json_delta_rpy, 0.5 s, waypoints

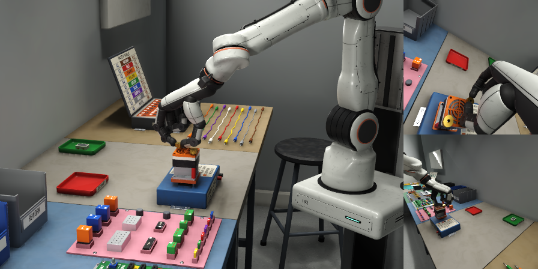R 522 -225 953, -1 0 -100, 31 -95 0, 4, tips 27 48 155, 25 84 157, 9 63 89, -14 59 80, -31 59 73. Base. Camera 1483 868 1434, -66 -69 -29, -73 69 1

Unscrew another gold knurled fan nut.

{"arm": {"position": {"x": 0.5, "y": 0.5, "z": -1.1}, "rotation": {"roll": 0.1, "pitch": -0.2, "yaw": -0.6}, "grip": 0.05, "thumb": {"thumb_x": 0.4, "thumb_y": -1.0, "thumb_z": -0.1}, "index": {"index_x": -0.1, "index_y": 3.1, "index_z": -0.3}, "middle": {"middle_x": 0.0, "middle_y": -0.1, "middle_z": 0.0}, "ring": {"ring_x": -0.5, "ring_y": 0.8, "ring_z": -0.5}, "little": {"little_x": 0.6, "little_y": 0.0, "little_z": 0.0}}}
